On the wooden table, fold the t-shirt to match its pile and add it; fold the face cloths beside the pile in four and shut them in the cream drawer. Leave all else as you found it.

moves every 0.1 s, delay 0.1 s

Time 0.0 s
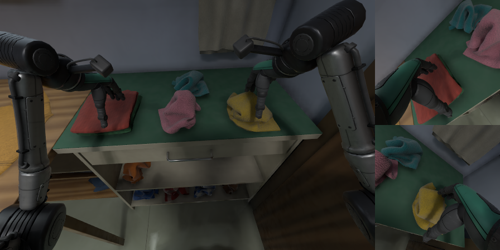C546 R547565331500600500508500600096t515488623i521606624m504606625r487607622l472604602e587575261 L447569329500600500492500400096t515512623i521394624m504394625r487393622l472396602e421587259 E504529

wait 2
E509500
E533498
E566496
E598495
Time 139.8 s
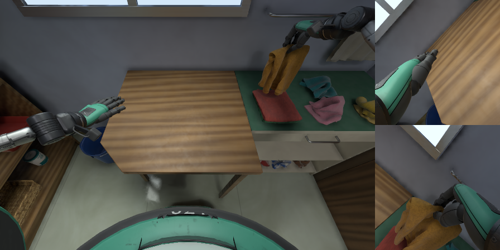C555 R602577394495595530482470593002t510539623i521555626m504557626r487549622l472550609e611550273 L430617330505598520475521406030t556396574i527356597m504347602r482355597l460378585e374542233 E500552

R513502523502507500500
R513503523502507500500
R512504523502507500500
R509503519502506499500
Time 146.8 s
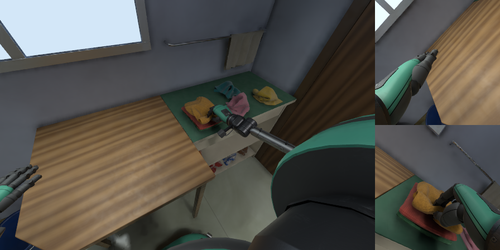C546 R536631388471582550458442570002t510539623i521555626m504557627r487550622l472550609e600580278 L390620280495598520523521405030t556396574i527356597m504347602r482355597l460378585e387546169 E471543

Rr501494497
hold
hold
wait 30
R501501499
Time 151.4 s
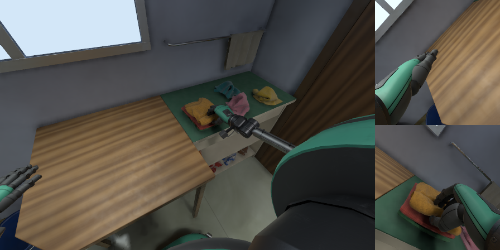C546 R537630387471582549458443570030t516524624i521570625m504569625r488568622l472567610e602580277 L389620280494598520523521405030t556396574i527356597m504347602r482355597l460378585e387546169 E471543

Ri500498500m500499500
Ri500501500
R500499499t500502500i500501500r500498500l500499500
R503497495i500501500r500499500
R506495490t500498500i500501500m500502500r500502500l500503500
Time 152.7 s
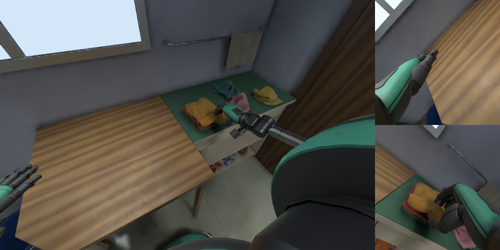C546 R543619374475587543456450575039t515520624i521574625m504574625r487574622l473576610e613568269 L389620280495598520523521405030t556396574i527356597m504347602r482355597l460378585e387546169 E471543

R502481503492499495500
R503482505491499494500t500498500i500502500m500502500r500502500l500502500
R503482508491499494500
R503481510491498494500t500498500i500502500m500502500r500502500l500502500e499473519
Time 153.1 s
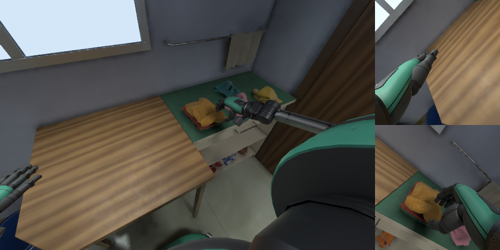C546 R545612374481593532452463579043t515518624i521576625m504576625r487576622l473578610e617553276 L389620280494598520523521405030t556396574i527356597m504347602r482355597l460378585e387546169 E471543

R504481513491498494500e495482519
R504481516491498495500t500498500i500502500m500502500r500502500l500502500e493485520
R504481519490499495500
R504481521491499495500t500498500m500502500r500502500l500502500
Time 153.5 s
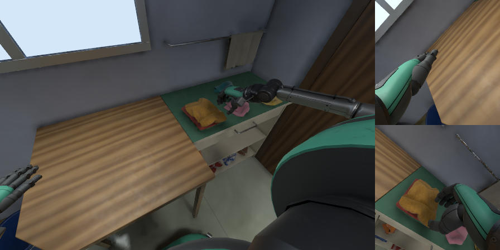C546 R546604380488597519447478582046t515516624i521578625m504578625r487578622l473580610e615544285 L389620280494598520523521405030t556396574i527356597m504347602r482355597l460378585e387546169 E471543

R502484519493499495500i500501500m500501500
R501489514495499497500
R501494507
hold
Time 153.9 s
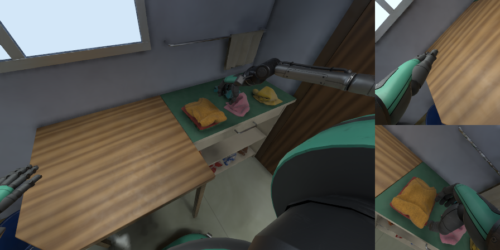C546 R548598387494600508445491583050t514514624i521579625m504579625r487580622l473582610e610534294 L390620280494598520523521405030t556396574i527356597m504347602r482355597l460378585e387546169 E471543

hold
hold
Rt501500500i500501500
Rt519505501i501512500m500506501r500501500
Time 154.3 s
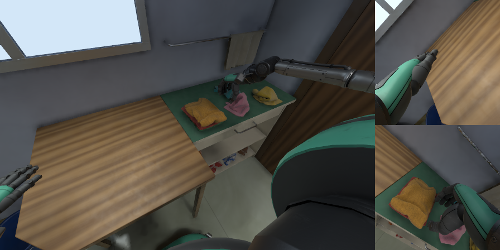C546 R548597387494600507445491583050t514514624i521579625m504579625r487580622l473582610e609533295 L389620280494598520523521405030t556396574i527356597m504347602r482355597l460378585e387546169 E471543

Rt543530493i502532495m500525502r499513501l498504499
R500500500t553553476i504553480m500549495r498538495l494516495
Rt535568460i505549474m501563478r496554482l491527488
Rt499565456i503528481m501547476r496546478l490532481
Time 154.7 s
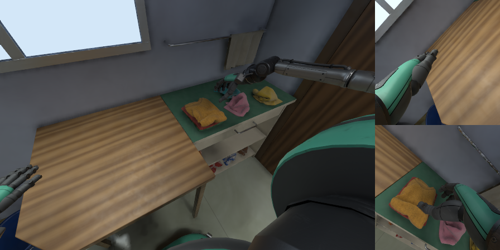C546 R548597387494600507445491583054t566550612i524622615m504616626r486606621l469592607e609533295 L389620280494598520523521405030t556396574i527356597m504347602r482355597l460378585e387546169 E471543

R500500500500500499500t486541470i502512489r498524484
Rt484519487i501505494m500508492r499510491l497512490
Rt492505498r500505495l499506494
Ri500502498l499504495
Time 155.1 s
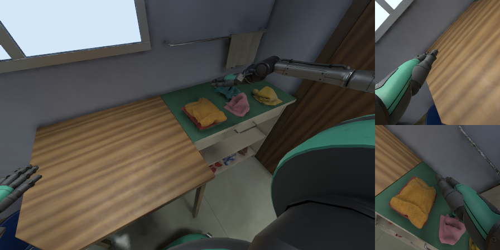C546 R548597387495600507445491583030t558602575i527642598m505653603r483641601l461620589e609533295 L389620280494598520523521405030t556396574i527356597m504347602r482355597l460378585e387546169 E471543

R503499501500501500500t498501501r500503498l499502497
R510499502502502500500t499501499l500500499
R518499504503503500500l500499501
R526500505504505499500t501500499r500500499l500502497
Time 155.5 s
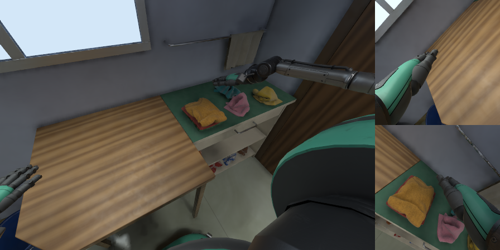C546 R551597388495599509447490584030t556604575i527644597m504653602r483646597l461620589e610534294 L390620280495598520523521405030t556396574i527356597m504347602r482355597l460378585e387546169 E471543

R533502506505507499500t499500500r500501498
R536505505505508499500t499500500e508528481
R536510504505509499500t499500500r500501498l499503496e506537478
R531515502505509500500e501543479
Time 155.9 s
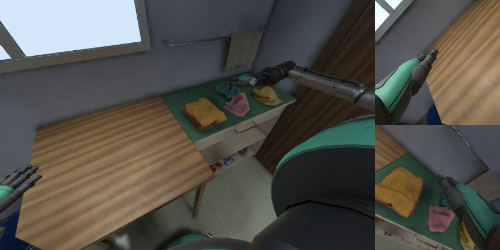C546 R565598391498599516456484588029t555604574i527644597m504653602r483644599l461620589e614543287 L389620280495598520523521405030t556396574i527356597m504347602r482355597l460378585e387546169 E471543

R525521501504509500500e495547481
R514526501504508500500e487550485
R501529501503507501500e479552489
R487529502502506502500e472551493
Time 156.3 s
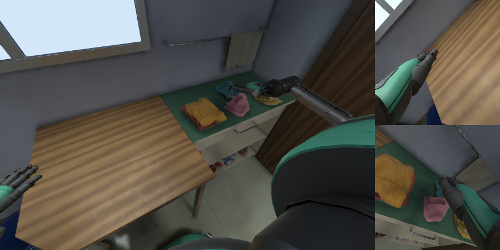C546 R574608392499597523467479592030t555604574i527644597m504653602r483642601l461621588e611563279 L389620280494598520523521405030t556396574i527356597m504347602r482355597l460378585e387546169 E471543

R473528503502504502500e464550498
R461523506502503503500e458545501
R452516507502501503500e455538505
R446509507503500503500e454531507
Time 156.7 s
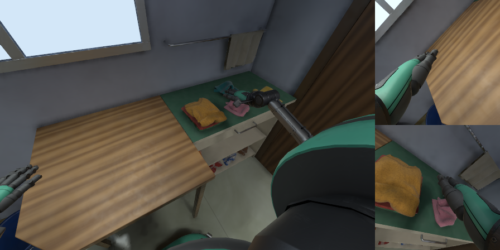C546 R561619394496597525474475593030t555604574i527644597m504653602r483642601l461621588e597584278 L389620280494598520523521405030t556396574i527356597m504347602r482355597l460378585e387546169 E471543

R445503507503499502500e455525508
R448497507503499502500e458518508
R454495505502499502500e464513508
R463493504502498502500e472508506
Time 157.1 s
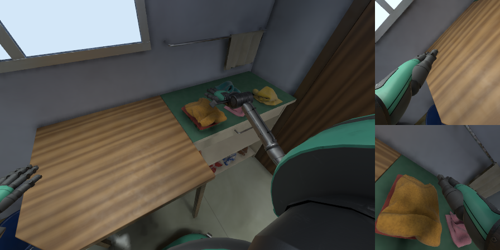C546 R538620397493596528474471592030t555604574i527644597m504653602r483642601l461621588e577595282 L390620280494598520523521405030t556396574i527356597m504347602r482355597l460378585e387546169 E471543

R474494502e480505504
R485495501
hold
Rl500499501
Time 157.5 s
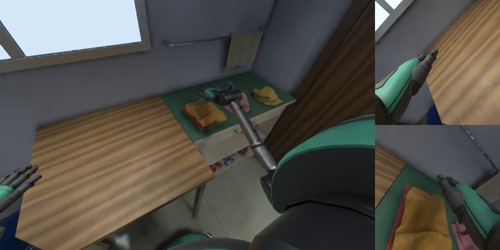C546 R528618398491595529473470591030t555604574i527644597m504653602r483642601l461621588e568597284 L390620280494598520523521405030t556396574i527356597m504347602r482355597l460378585e387546169 E471543

R501500500l500502497
hold
R500501500501500500500
R500506501502500500500
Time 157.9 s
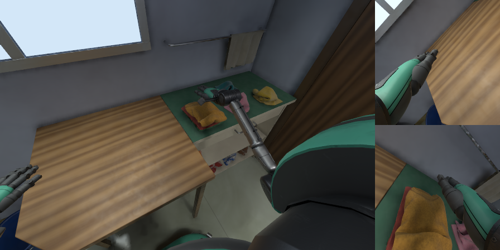C546 R528618398491595529473469591030t555604574i527644597m504653602r483642601l461620589e568597284 L389620280494598520523521405030t556396574i527356597m504347602r482355597l460378585e387546169 E471543

R499512502503500501500
R499518502504500502500
R499522503504500502500l499502497
R498523503505500501500
